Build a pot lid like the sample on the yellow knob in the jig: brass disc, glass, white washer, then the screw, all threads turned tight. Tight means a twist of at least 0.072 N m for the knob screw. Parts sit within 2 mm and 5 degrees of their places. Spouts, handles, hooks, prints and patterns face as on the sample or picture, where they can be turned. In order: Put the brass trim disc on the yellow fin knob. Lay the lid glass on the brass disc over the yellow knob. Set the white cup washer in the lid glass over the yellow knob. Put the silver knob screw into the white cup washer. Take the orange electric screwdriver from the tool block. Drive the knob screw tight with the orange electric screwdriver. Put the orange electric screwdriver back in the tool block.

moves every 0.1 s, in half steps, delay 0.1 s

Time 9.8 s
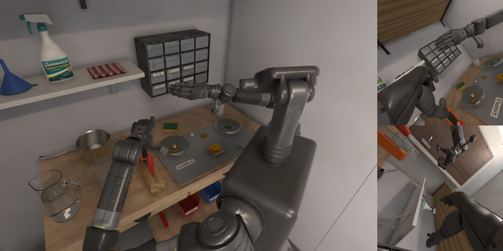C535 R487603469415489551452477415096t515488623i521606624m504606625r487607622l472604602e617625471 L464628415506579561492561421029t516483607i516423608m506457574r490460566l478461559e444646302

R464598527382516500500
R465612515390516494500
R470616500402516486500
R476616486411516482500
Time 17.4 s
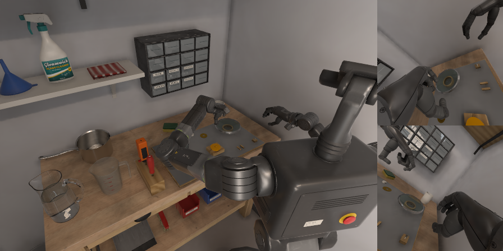C535 R607664495468581548454442567034t515522624i521571626m504571625r488571622l473573609e681677403 L543664494514598514446520418029t516483607i516423608m506457574r490460566l478461559e482644404

R410530544491474495500t501514497i500492498m500496499 L433570562482482519500
R416540542494478496500t500502500i500499500m500499500 L436568559485484515500
R423550538497484497500t500507499i500496500m500497500 L442568552488486512500
R439562531t499494502i500504501m500501501 L454574540494492507500
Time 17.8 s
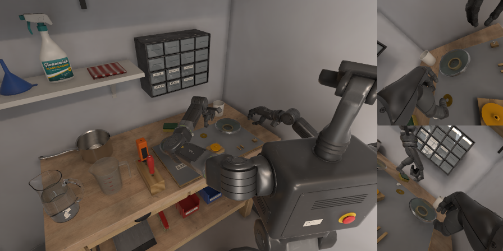C535 R589672504464585538441448562023t515529623i521566625m504568625r488570622l473572609e671672416 L528679506502600501454502411029t516483607i516423608m506457574r490460566l478461559e489642411

R459566525500498500500 L468578527
R477558517m500502500 L483570512
R487540510t500498500 L493554505
R495522504 L500532500
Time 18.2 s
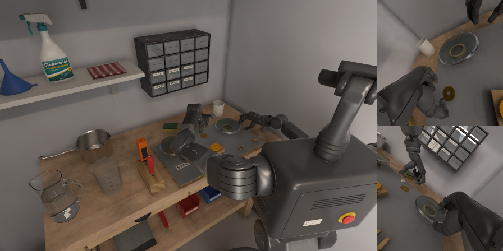C535 R581684509464586536439449561029t515525625i521569625m504569625r488570622l473572609e663673419 L522694511501600499456500410029t516483607i516423608m506457574r490460566l478461559e496645414

R498510501 L502516499
R500502500
L501500497
hold
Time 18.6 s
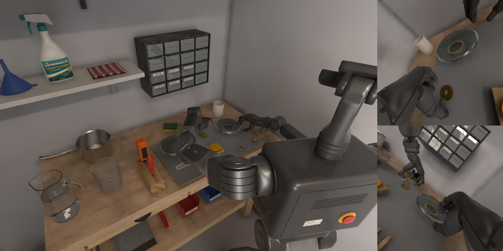C535 R580687509464586537439448561030t515525624i521569625m504569625r488570622l473572609e661674419 L522698512500600500456500410029t516483607i516423608m506457574r490460566l478461559e497647414

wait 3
L501496497
R503498497 L502496495
hold
L503496497
hold
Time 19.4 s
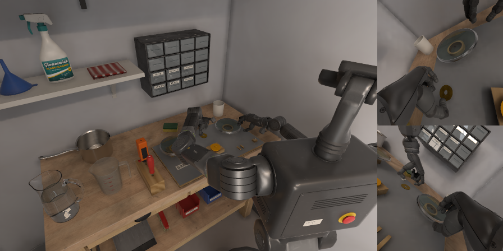C535 R580687509464586537440448561030t515524624i521569625m504569625r488570622l473572609e662674419 L522698511500600500456500410029t516483607i516423608m506457574r490460566l478461559e497647414

hold
hold
L501500497
L499504498
L499508498
